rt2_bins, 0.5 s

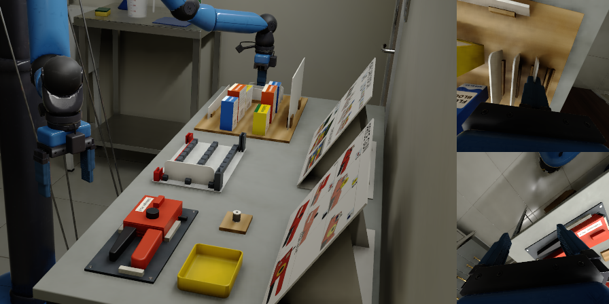R 281 -558 125, 0 -1 -100, 48 88 0, 94. L 513 555 51, 0 0 -100, 4 100 0, 2. Base. Camera 805 -1631 683, -17 91 -38, 98 20 6

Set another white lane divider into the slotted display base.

0 128 128 128 128 128 128 0 126 114 183 128 128 128 255 128 128 128
